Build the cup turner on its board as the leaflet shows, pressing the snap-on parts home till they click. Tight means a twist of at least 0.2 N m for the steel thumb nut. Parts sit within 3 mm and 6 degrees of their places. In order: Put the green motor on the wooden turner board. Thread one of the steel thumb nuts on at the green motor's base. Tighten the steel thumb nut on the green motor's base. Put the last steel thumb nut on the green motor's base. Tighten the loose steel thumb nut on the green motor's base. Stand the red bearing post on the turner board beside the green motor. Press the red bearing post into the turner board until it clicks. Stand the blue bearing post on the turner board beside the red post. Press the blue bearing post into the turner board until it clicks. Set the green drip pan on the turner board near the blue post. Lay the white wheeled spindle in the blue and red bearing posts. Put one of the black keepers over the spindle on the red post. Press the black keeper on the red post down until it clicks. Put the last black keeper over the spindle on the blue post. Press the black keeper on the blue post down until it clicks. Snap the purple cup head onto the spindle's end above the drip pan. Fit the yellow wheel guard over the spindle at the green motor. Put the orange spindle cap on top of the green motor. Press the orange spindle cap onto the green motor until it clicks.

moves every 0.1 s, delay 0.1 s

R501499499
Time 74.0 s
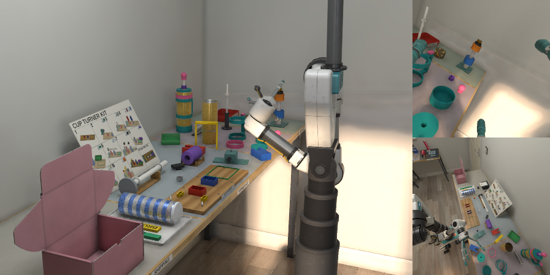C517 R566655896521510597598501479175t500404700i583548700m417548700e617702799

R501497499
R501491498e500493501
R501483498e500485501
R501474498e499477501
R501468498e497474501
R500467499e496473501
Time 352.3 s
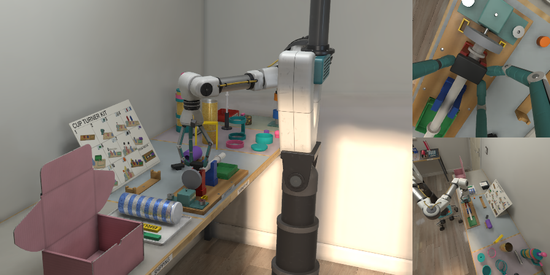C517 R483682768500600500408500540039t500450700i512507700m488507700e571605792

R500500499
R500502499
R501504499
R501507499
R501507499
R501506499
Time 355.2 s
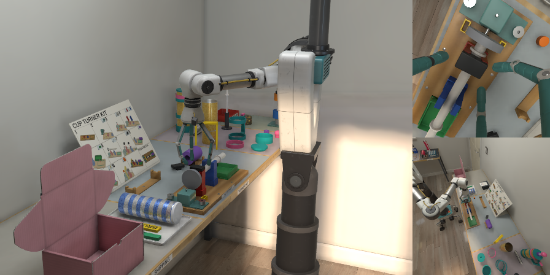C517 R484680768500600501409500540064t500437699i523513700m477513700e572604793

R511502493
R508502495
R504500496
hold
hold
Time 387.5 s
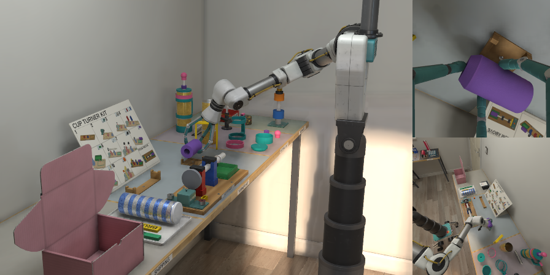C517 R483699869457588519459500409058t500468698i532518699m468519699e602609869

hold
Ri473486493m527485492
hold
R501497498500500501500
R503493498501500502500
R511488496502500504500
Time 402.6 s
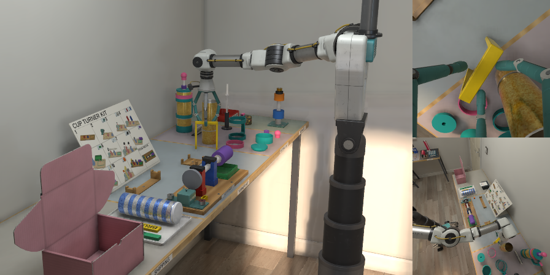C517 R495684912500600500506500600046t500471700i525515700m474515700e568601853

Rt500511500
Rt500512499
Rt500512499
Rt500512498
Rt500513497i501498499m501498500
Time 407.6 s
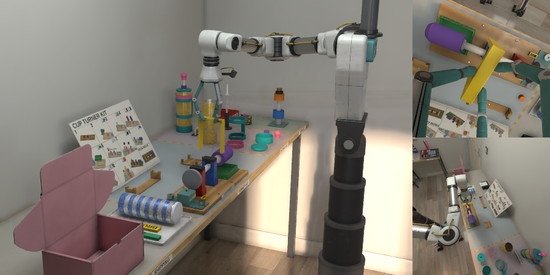C517 R500649794501600502451502413033t500486701i524515699m477515699e567591855

R474522433
R473526435
R474532439500499501500
R476536443e473515453
R480539452
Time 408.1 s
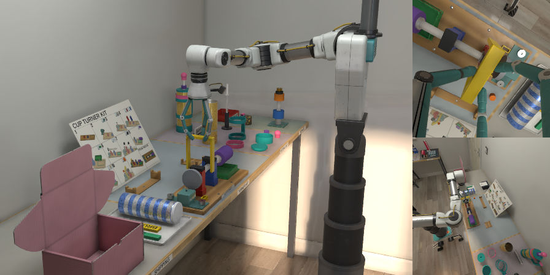C517 R489660767502600502459502409033t500486701i524515699m477515699e551596835

R484538462
R490533475
R495526486
R498515493
hold
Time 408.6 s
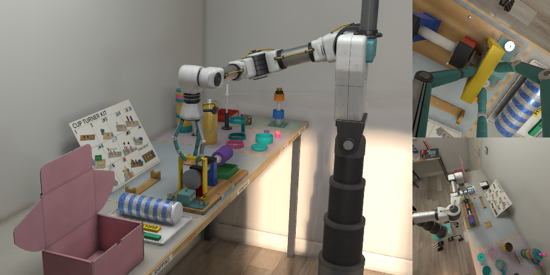C517 R484674755501600502459502409033t500486701i524515699m477515699e545602822

hold
hold
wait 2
R500500500503500499500
R500502500504500498500
R499503500504500498500
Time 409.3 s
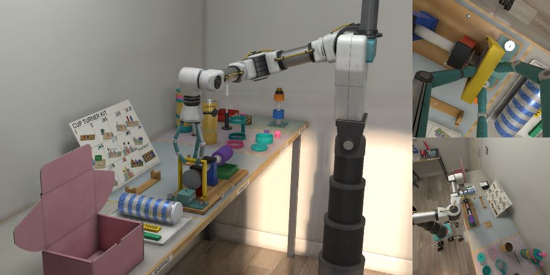C517 R484675755501600502459502409033t500486701i524515699m477515699e545603821

R499503500
R500502499
hold
R501501498
hold
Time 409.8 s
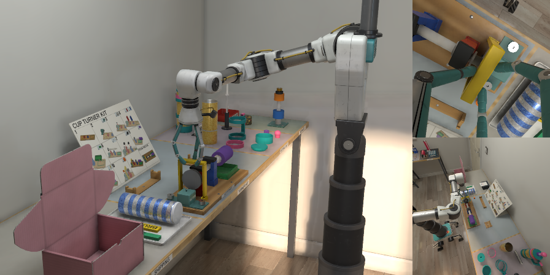C517 R484676755503600505459506409033t500486701i524515699m477515699e544603819

R502500498
R502500499
hold
R501500500
hold
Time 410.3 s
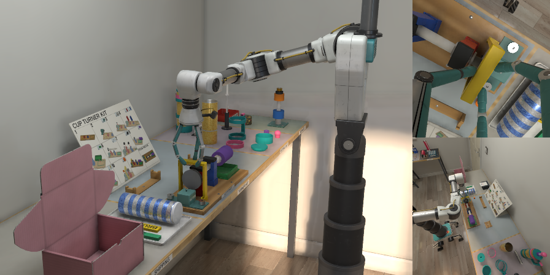C517 R484677755503600505459506409033t500486701i524515699m477515699e544604819

R500501500
R500502499
R500503499
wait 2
R501501499
R501498499t500511497i499498500m500498500
R501495499t500515496i499497501m499496501
R501492499t500516495i498495501m499494501
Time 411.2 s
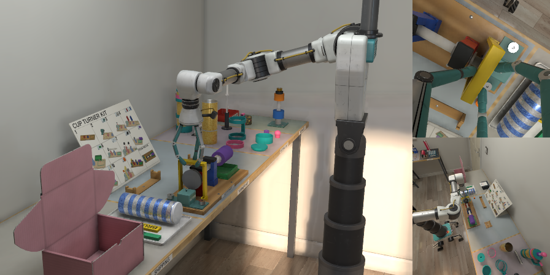C517 R484677755503600505459506409034t500486701i523516699m477516699e544604819

R501492499t500517494i498491500m500489500
Rt500517494i499485499m501485499
Ri497484497m503484497
R500498498
hold
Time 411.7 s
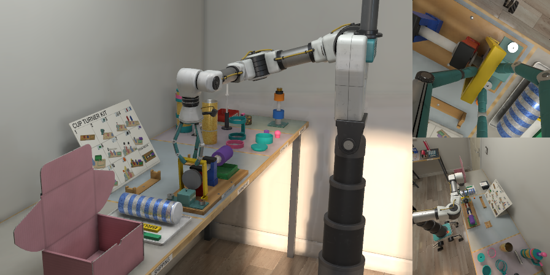C517 R484675756503600505459506409034t500487701i523516701m476516701e544603819

hold
hold
R501500500497500501500
R501501501495499502500
R501503502495499502500
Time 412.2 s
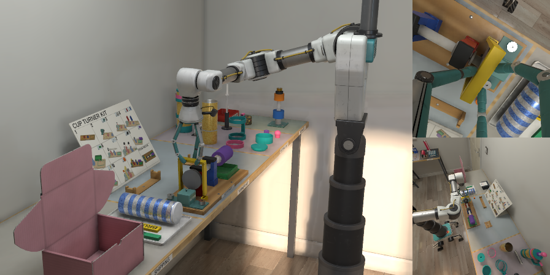C517 R484675755502600504459504409033t500486701i522516700m476515700e544603819

R500503501
hold
R500501497
R501500497
R502500498
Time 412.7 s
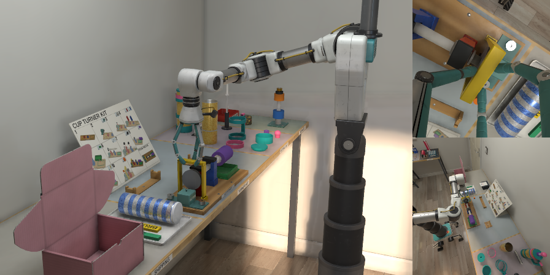C517 R483676756501600500460501408033t500486701i522516700m476515700e546604822

R503500499
hold
R502500500
hold
R501500501
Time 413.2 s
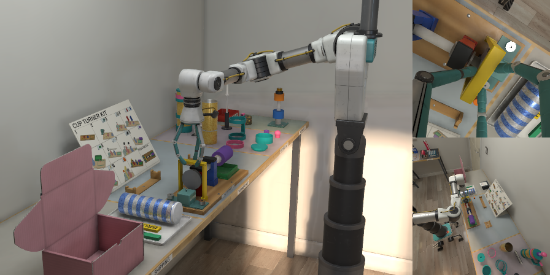C517 R484677756501600500460501408033t500486701i522516700m476515700e546605822

R500500501
R499500500
R498500499
R499500497
hold
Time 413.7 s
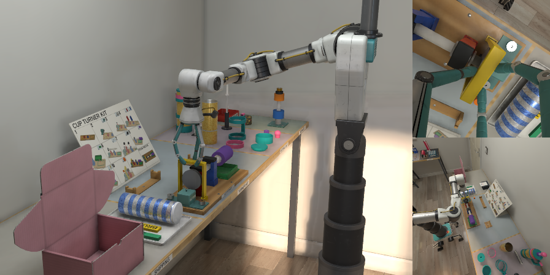C517 R484677756501600500460501408033t500486701i522516700m476515700e546605822

R501501497
hold
R501502498
R501503499
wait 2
R501501500
R501498500
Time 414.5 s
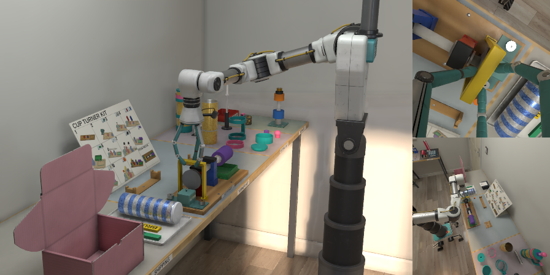C517 R484677755501600500460501408033t500486701i522516700m476515700e546605822

R501495500
R501492499
R501492498
hold
hold
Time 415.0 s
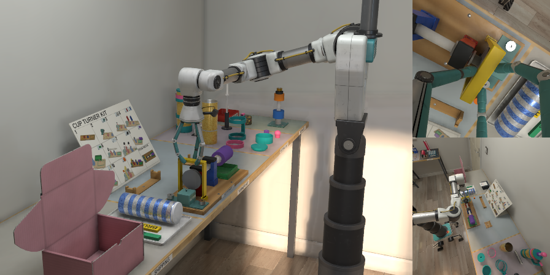C517 R484675756501600500460501408033t500486701i522516700m476515700e546604822

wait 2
R500500499
R500501499
R499502499
R499502499
R499502498
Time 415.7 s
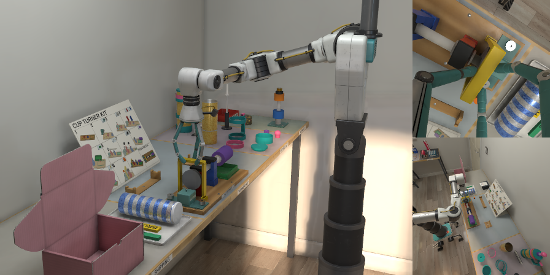C517 R483676756501600500460501408033t500486701i522516700m476515700e546604822

R500501497
R501500497
R503499497
R504499498
R504499499
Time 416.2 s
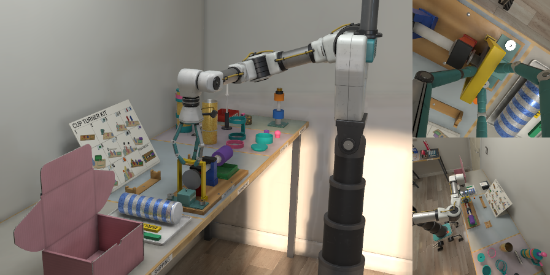C517 R483676755501600500460501408033t500486701i522516700m476515700e546605822

R503500501
R502500502
R500500502
R499499501
R498499500
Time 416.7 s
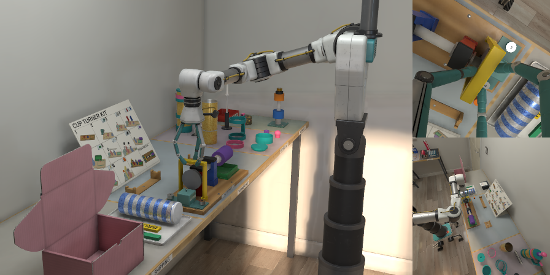C517 R484677756501600500460501408033t500486701i522516700m476515700e547605823

R498499498
R498499497
R499500496
R501500496
R502500496
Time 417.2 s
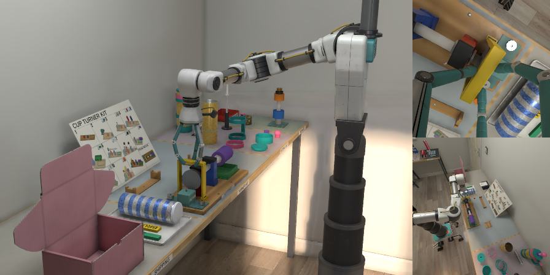C517 R483677756501600500460501408033t500486701i522516700m476515700e546605822

R503500497
R504500498
R503499500
R503499501
R501499502
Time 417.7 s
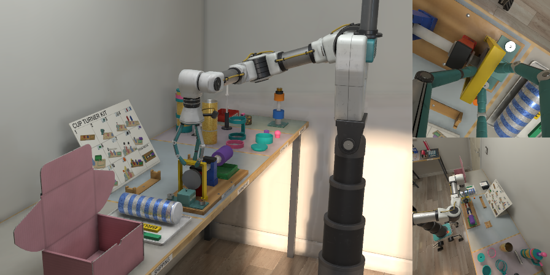C517 R484677755501600500460501408033t500486701i522516700m476515700e546605822

R500500502
R498500501
hold
R499500498
R501501497
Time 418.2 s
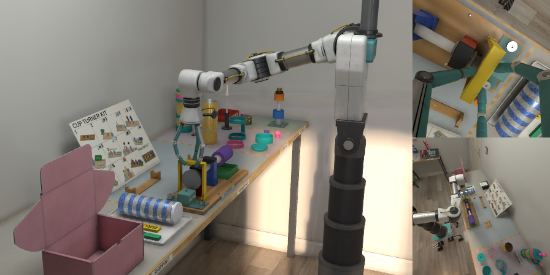C517 R484677756501600500460501408033t500486702i523516700m476515700e547605822

R501501497
hold
hold
hold
R501501498
R501502498
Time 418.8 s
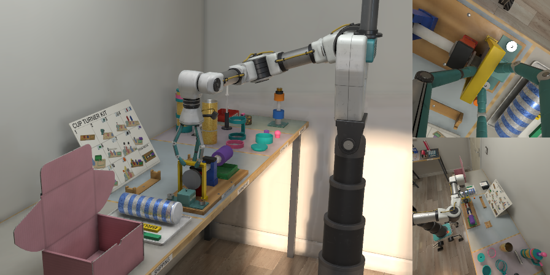C517 R484678756501600500460501408033t500486702i522516700m476515700e546606822

R501505498
R501505499
R501504499
hold
hold
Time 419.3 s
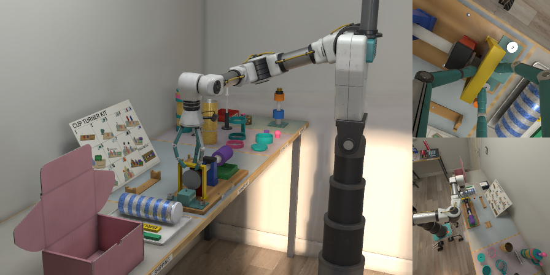C517 R484680756501600500460501408033t500486702i523516700m476515700e547607822

hold
Rt500506499i500498500m501499500
Rt500502500i500499500m500499500
Rt500499500i501500500m499500500
Ri501500500
Rt500499499i502500500m498500500
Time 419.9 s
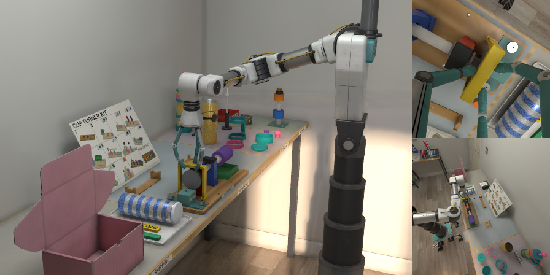C517 R484680756501600500460501408036t500484702i523517700m476516700e547607822

Rt500499499i503501500m497501500
Rt500494499i506502500m494502500
Rt500484498i509504499m490504499
Rt500481498i512505499m487506499
Rm491504500
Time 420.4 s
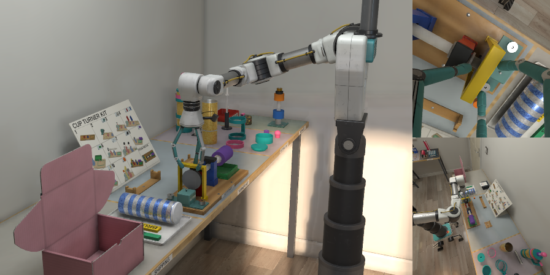C517 R484680756501600500460501408055t500472700i531520700m468519700e547607822

Rt500495500i504501500m497501500
Ri499499500m502499500
R500496499i497497500m504498500
R500491499500499500500i496497500m504498500
R498484498500497500500i496497500m504498500e496488501
R492478498500492501500m504498500
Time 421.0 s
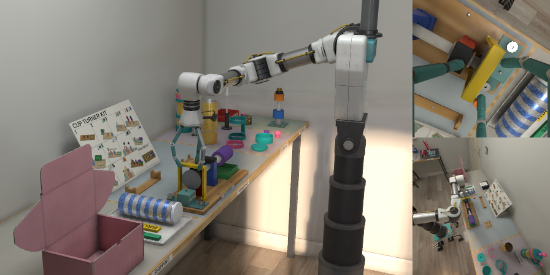C517 R484679756501600500460501408065t500463700i535520699m465520700e547606822

R482475498500485502500i498499500
R470480498500477504500
R457491498501470506500
R448505498502465507500
R444518498502461507500
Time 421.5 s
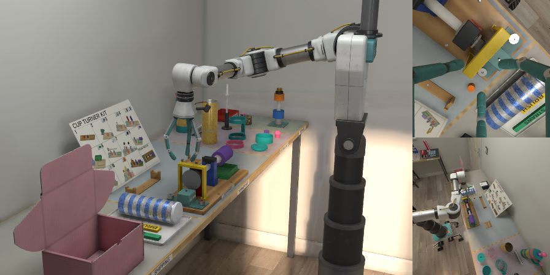C517 R475672755498600500482499402060t500463700i532518700m468518700e543600819

R445529498503460508500
R449538498503460508500
R457544498504462508500
R466547499504467508500
R476545499503473507500
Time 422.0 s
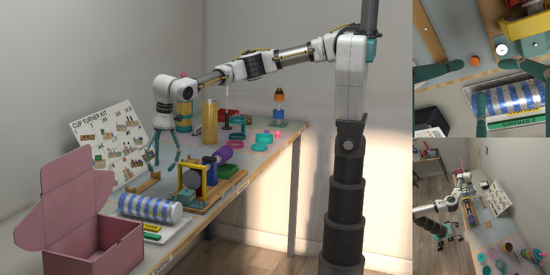C517 R453683754489599499535503407060t500463700i532518700m469518700e539600804

R487539500502482505500
R493528500502489503500
R498516499
hold
hold
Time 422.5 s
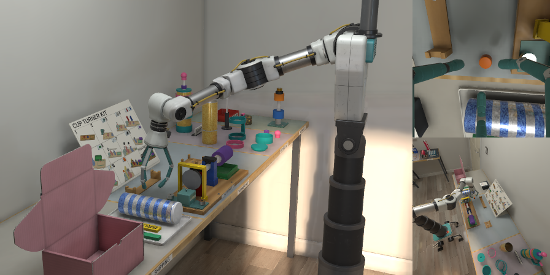C517 R445698755483599499558509419060t500463700i532518700m469518700e539606795

hold
hold
hold
R502502499t500503500i498499500m502499500
R502507499500500501500t500509500i493496500m507496500
R502516499t500502500i498499500m502499500
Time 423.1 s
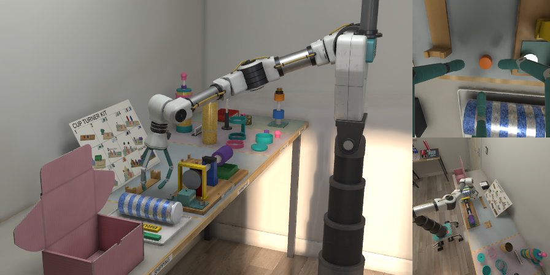C517 R445699754483599499558509419058t500465700i531518700m469518700e539607795

R502524500t500507498i492495498m508495498
R501527499t500503500i498499500m502499500e502510483
R501527500t500505500i496498500m504497500
R501522499t500499501i500500501m500500501
R501516499t500507498i490495498m510494498
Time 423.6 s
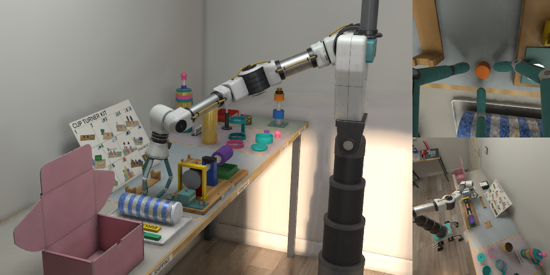C517 R446709755482598499558509419042t500473700i524514699m476514699e540611791

Rt500502500i499499500m502499500
Rt500505499i496498499m505497499
Rt500498501i503502501m496502501
hold
Ri502501501
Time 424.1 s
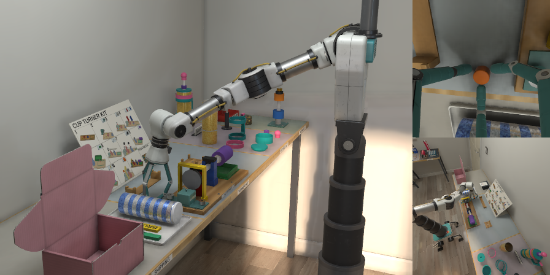C517 R446712755482598499558509419034t500476699i520512699m480511699e541613788

hold
hold
R502499499
hold
R502499499
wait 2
Rt500505500i496498500m504498500
hold
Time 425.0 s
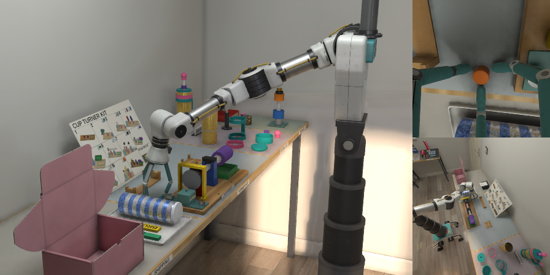C517 R446712755482598499558509419037t500475699i522513699m478512699e541613788

Rt500505500i496498500m504498500
Rt500505500i496497500m504498500
Rt500505500i496497500m504498500
Rt500505500i496498500m504498500
Rt500501500i499499500m501499500
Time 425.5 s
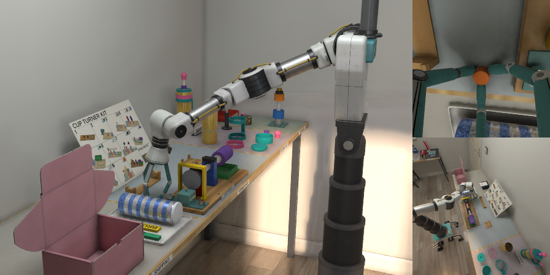C517 R446712755482598499558509419024t500483700i516509700m483510699e541613788

Rt500506498i491495497m508495497
Rt500512495i483490493m516490493
Rt500517494i479487491m521488491
R502496499t500515494
R502492499t500514495
